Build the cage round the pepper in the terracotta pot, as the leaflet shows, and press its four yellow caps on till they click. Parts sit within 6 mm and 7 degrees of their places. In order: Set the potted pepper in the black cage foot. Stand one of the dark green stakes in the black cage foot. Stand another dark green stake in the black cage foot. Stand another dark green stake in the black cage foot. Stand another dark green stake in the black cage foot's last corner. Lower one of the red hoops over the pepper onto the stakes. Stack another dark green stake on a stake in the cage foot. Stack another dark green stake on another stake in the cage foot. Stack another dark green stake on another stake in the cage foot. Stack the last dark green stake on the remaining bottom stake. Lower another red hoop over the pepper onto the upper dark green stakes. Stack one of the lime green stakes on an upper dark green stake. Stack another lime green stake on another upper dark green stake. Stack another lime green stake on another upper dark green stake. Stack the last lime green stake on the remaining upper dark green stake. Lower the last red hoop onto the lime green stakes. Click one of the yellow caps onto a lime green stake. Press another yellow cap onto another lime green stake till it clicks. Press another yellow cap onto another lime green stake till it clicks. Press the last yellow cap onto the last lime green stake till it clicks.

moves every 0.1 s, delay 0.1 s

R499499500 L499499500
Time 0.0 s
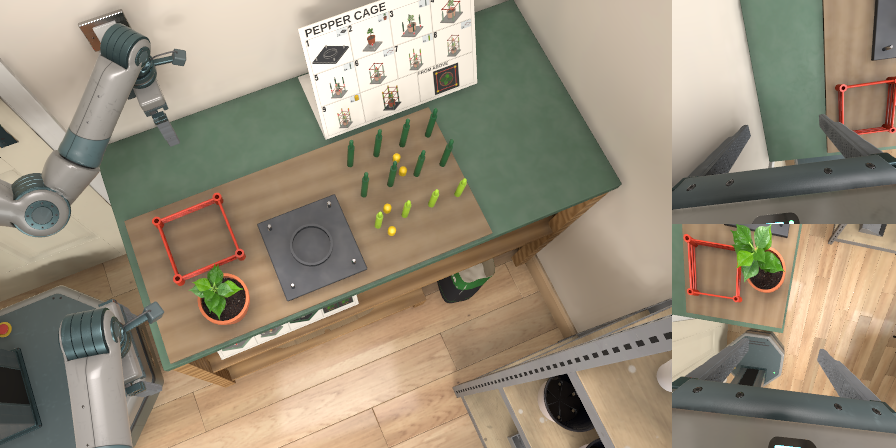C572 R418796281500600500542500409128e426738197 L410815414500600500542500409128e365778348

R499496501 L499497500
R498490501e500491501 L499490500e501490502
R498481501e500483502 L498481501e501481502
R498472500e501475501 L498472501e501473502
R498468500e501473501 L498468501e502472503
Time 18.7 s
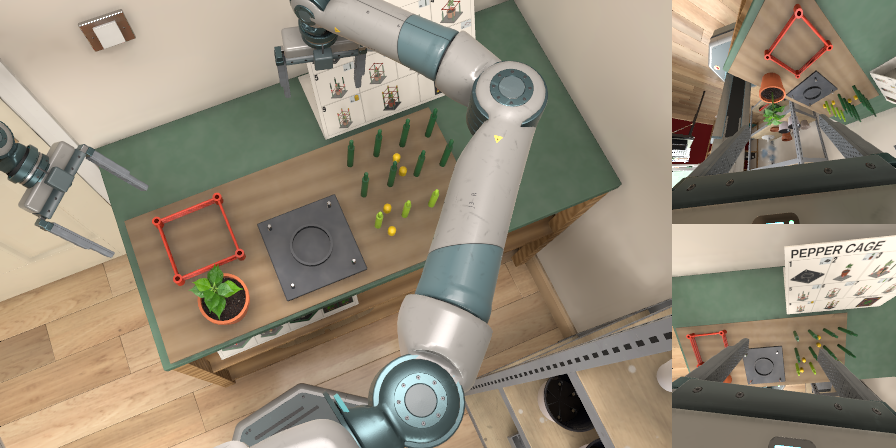C572 R498773410501600499599499517128e569698357 L410777340567570475535501594128e366715271

hold
hold
hold
hold
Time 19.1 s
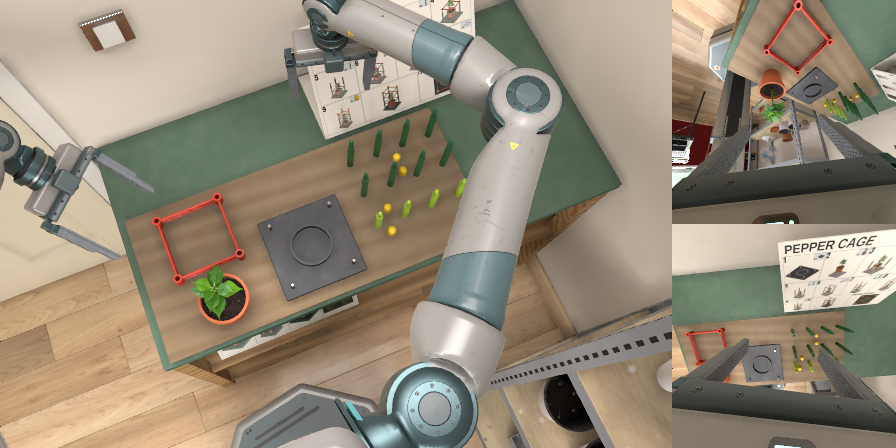C572 R503771408499600500599501517128e571698357 L414775338566571475535500594128e365715271

hold
hold
hold
hold
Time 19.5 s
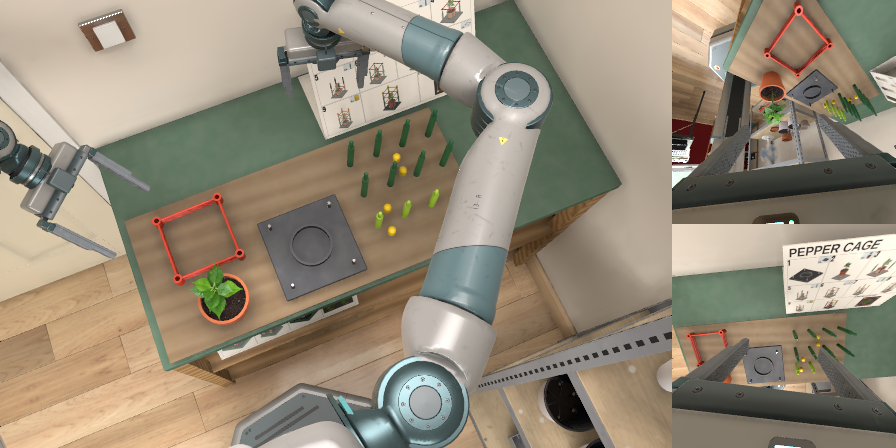C572 R500772409500600500599500517128e570698357 L412776340567570475535500594128e365715271

hold
R499498499500500500460 L499499498
R501494498500500500460 L500496494
R505491496500500500460 L504494488500499500500
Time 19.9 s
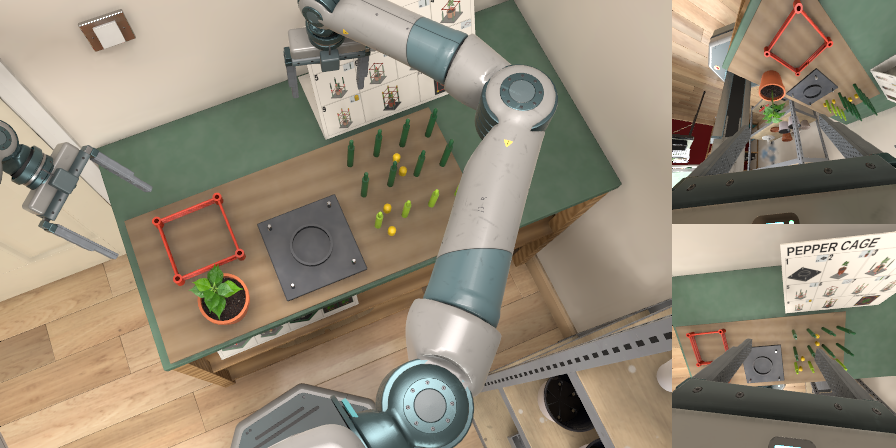C572 R502772408500600500599500517117e570698357 L413776339566571475535500594128e366715271

R516501491500498500460 L509502476500495500500
R526517487500496500463 L515516465500491500500
R529535486500493500500 L517531460500486500500
R524546488500491500500 L518539461501483499500e466523453
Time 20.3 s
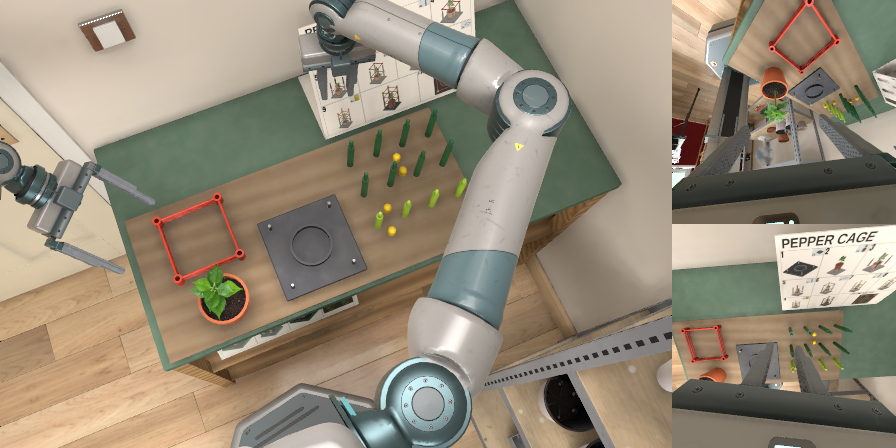C572 R508774406500600500598500520040e575698355 L416778331567571480528501596128e357716263

R517553492500490500500 L517545465500481499500
R512556494500491500500 L516549468500480499500
R509557496501491500500 L516552471500480499500
R507557496501491500500 L516552475500480499500
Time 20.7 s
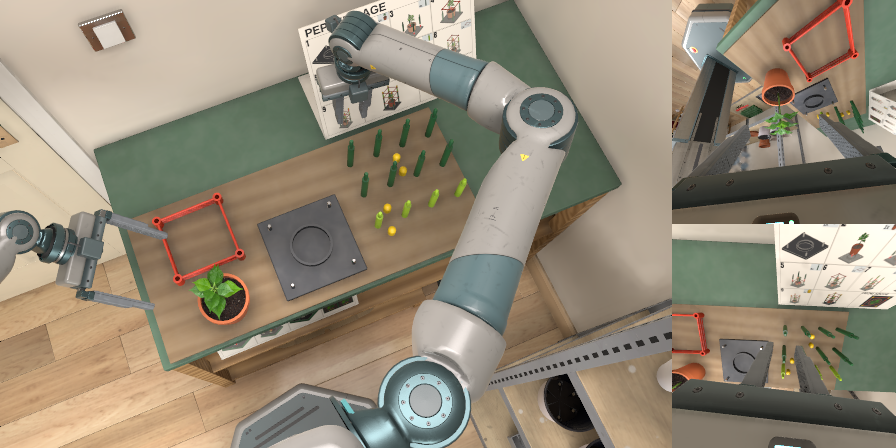C572 R514791404500600499595500530040e580705353 L422793320570571494508500600128e346724246

R504554497501493500500e489520503 L517552479500484500500e496527477
R502550497501495500500 L519549484500489500500e504527489
R500539499 L518538491e508521499
R500527499 L516525496
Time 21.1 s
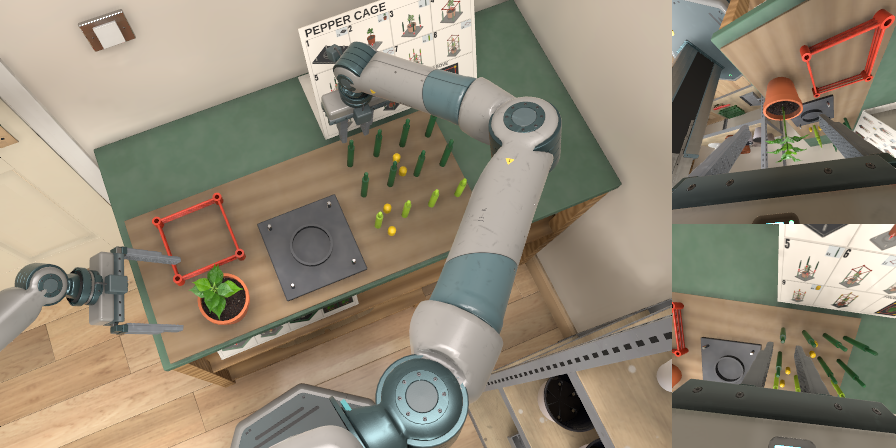C572 R516811403500600500592500538040e578713353 L428811313570571509487500599128e344734236

R500513499 L509511499
L504504499
R499499498
L500499498
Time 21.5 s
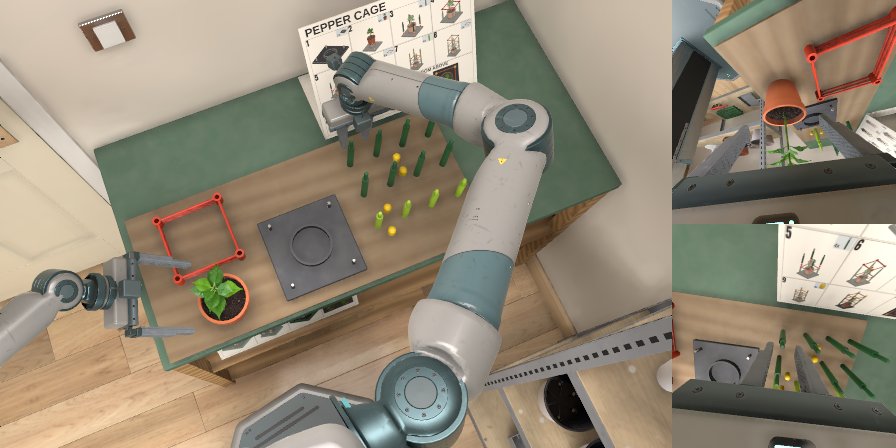C572 R516819403500600500592500539040e576716354 L432818313570571510486500599128e346738237

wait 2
R500499499
R500499499 L500499499
R500499500 L500499499
hold
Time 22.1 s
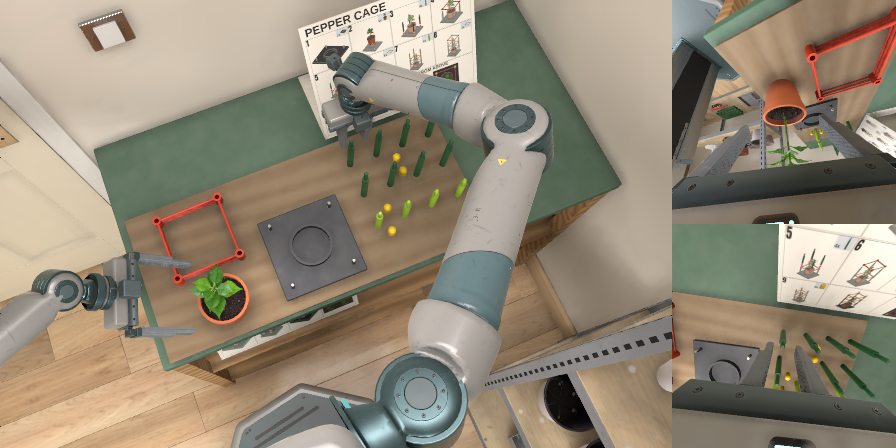C572 R516819403500600500592500539040e576716354 L432818312570571510486500599128e346738237

R500498499
hold
hold
L504504499
L509509500
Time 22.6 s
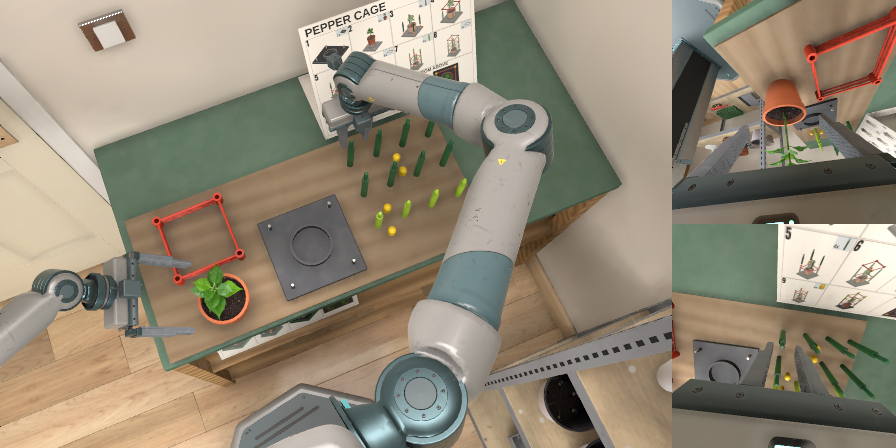C572 R516819403500600500592500539040e576716354 L432818313570571510486500599128e346738237

L517517501
L522522502
L525526502
L526526502
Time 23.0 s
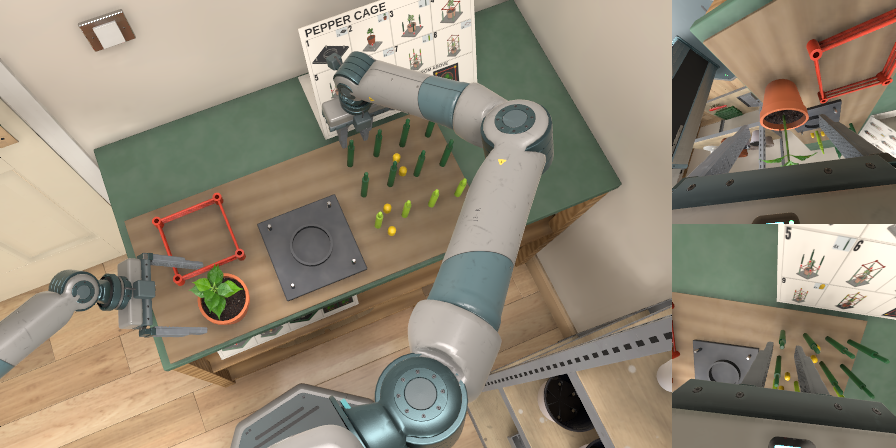C572 R516819403500600500592500539040e576716354 L439825314570571509486501599128e350742240

L523524503501499500500
L521521502
L517516501e513510510
L512512500
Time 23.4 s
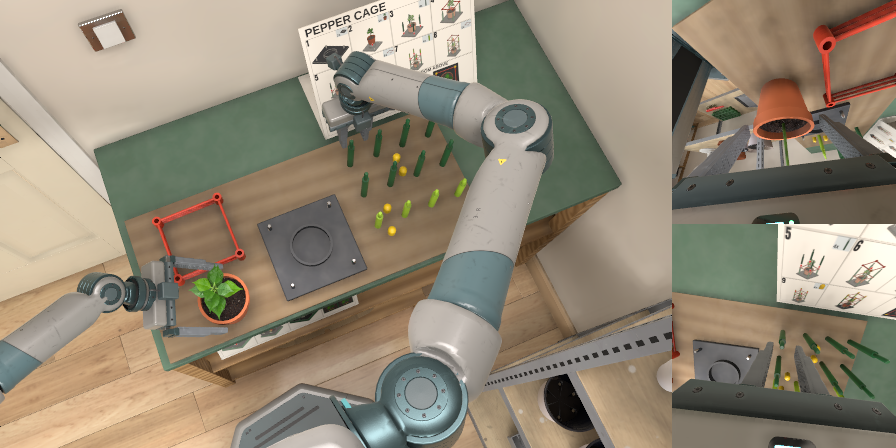C572 R516819403500600500592500539040e576716354 L447834315570570510486500599128e356749244

hold
L502502499
hold
hold
hold
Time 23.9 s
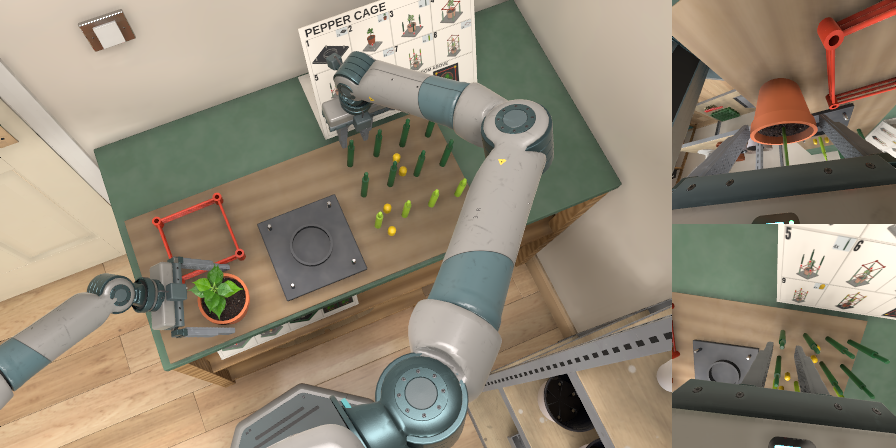C572 R516819403500600500592500539040e576716354 L449836315570570510485500599128e358750246

L500499499500500500472
hold
hold
hold
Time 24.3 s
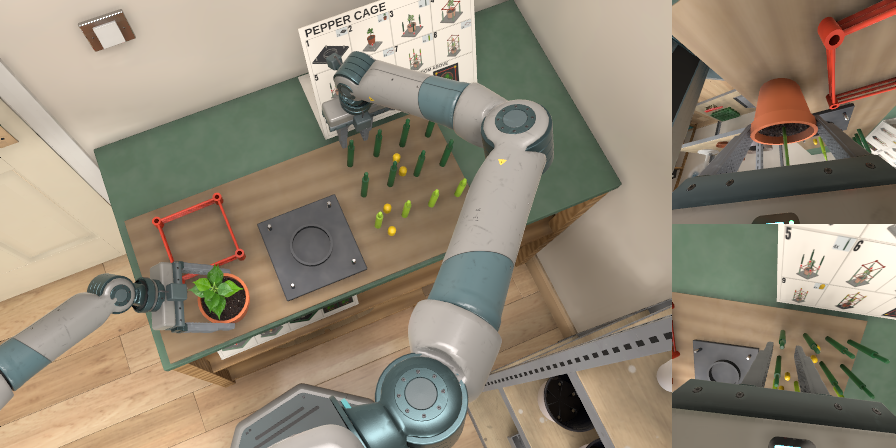C572 R516819403500600500592500539040e576716354 L450836315570571510485500599108e358750246

L500495499
L500487499
L506476504
L517466512
L531462521
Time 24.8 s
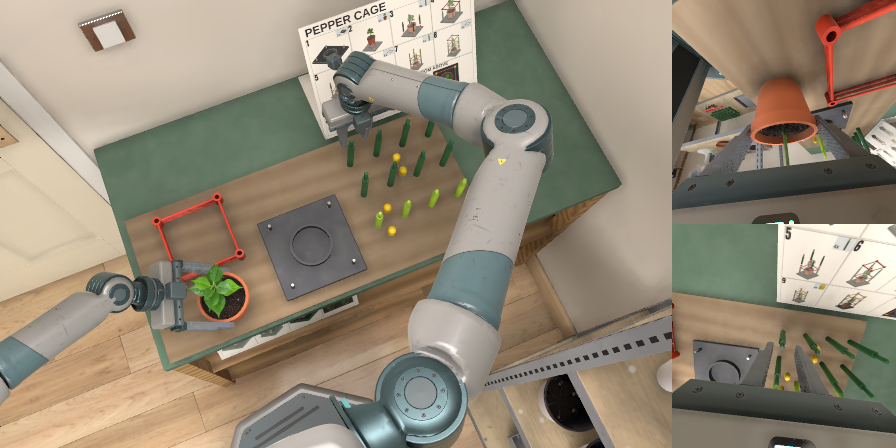C572 R516819403500600500592500539040e576716354 L450833316570571510485500599109e357748246

L542467530
L548474535e534490543
L550480537e540493543
L550484537e544496540
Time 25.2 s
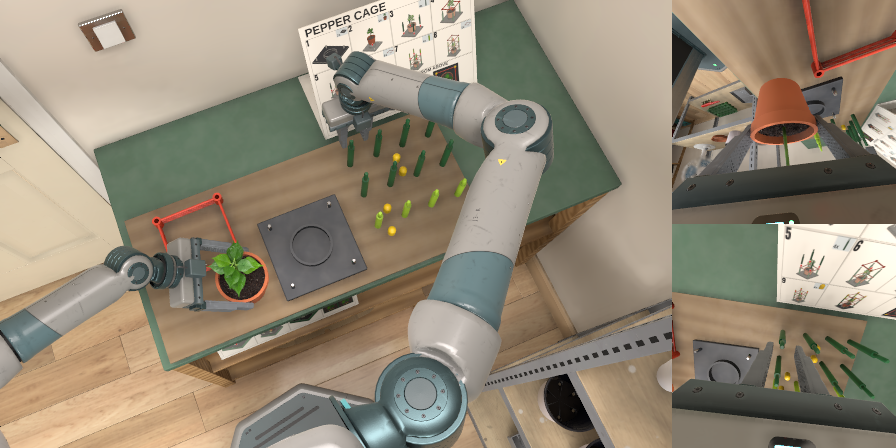C572 R516819403500600500592500539040e576716354 L461823324570571510486501599109e364743259

L551487536e548499537
L551490537e553502535
L551494537e557505532
L545502532e555509525
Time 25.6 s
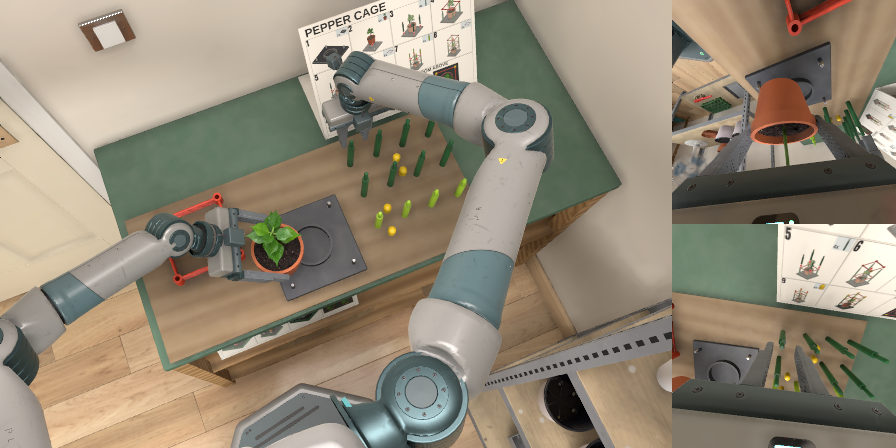C572 R516819403500600500592500539040e576716354 L481818340570571509486501599109e381742273

L534511523
L519515514
L507514505
L501509500
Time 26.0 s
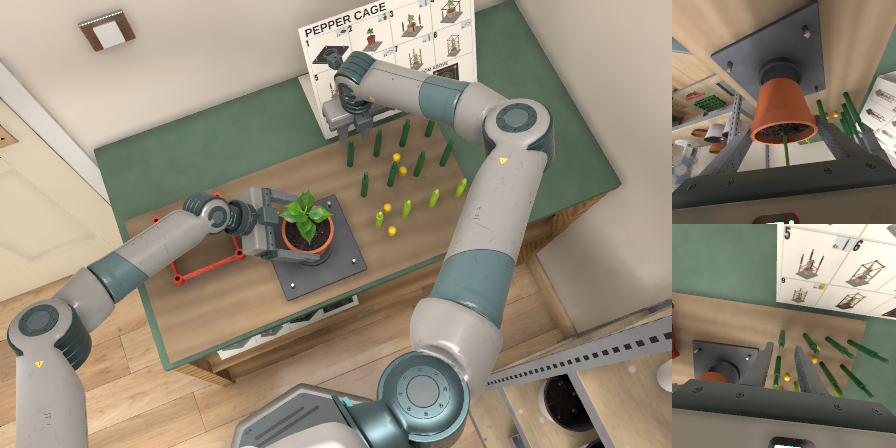C572 R516819404500600500592500539040e576716354 L495821350570571510486501599109e397745280

L499505498501500500500
L499502498
hold
hold
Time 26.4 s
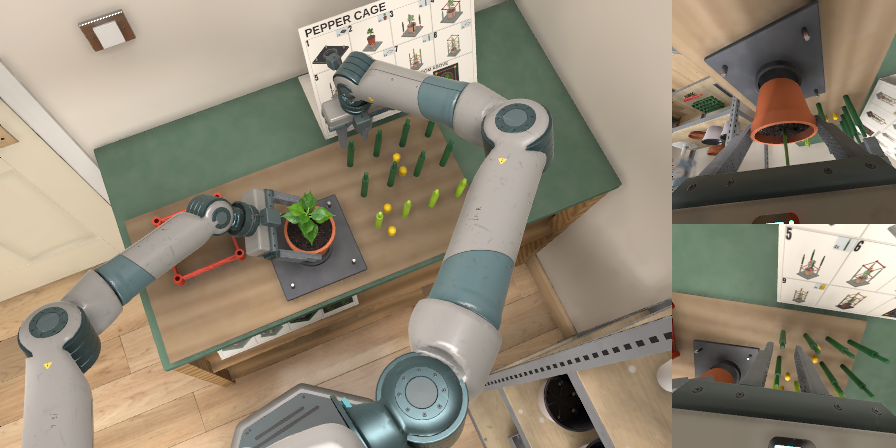C572 R516819403500600500592500539040e576716354 L495824351570571510486500599109e399748279

hold
L499498498
hold
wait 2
L499502498
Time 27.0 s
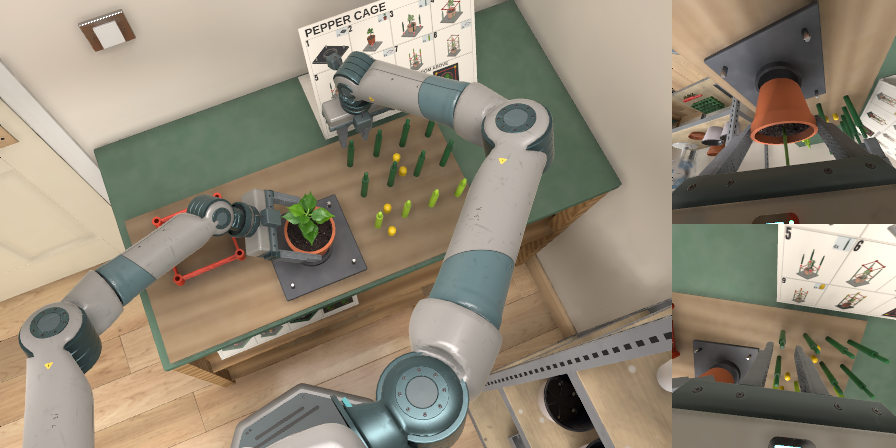C572 R516819403500600500592500539040e576716354 L495825351570571510486500599109e400748279

L499507498
L499512498
L499512497
L499511498
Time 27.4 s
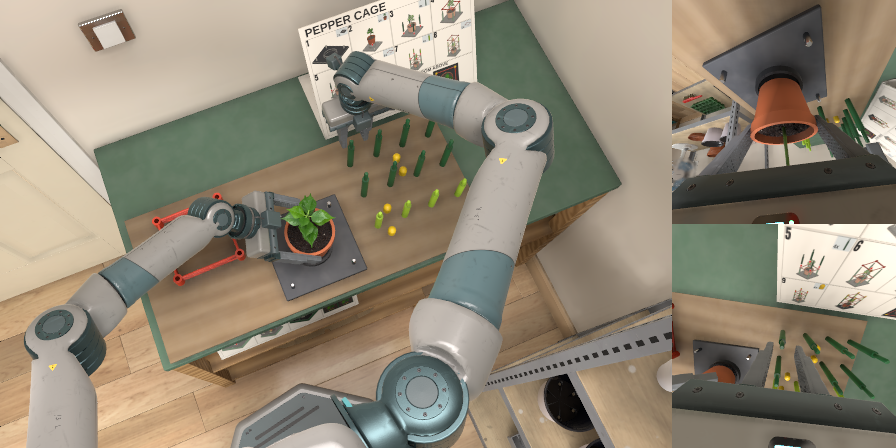C572 R516819403500600500592500539040e576716354 L495828351570571510486500599109e401750279

L500508498
L500504498
hold
hold
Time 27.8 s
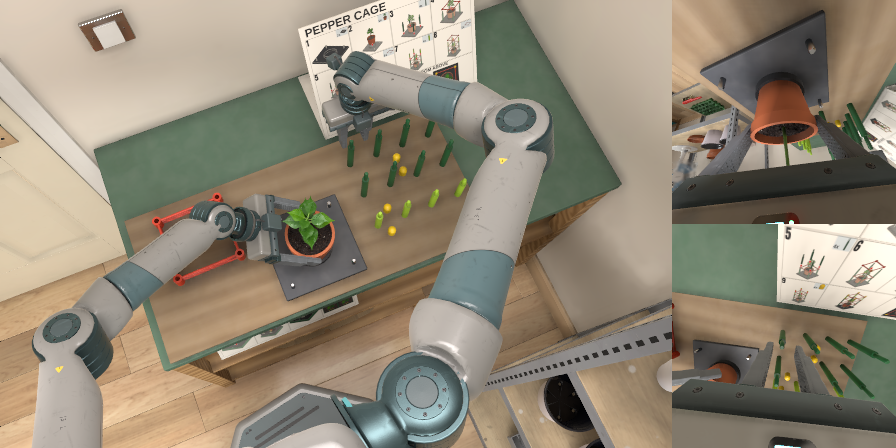C572 R516819403500600500592500539040e576716354 L495832351570571510486500599109e403753278

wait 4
L499496498
hold
hold
hold
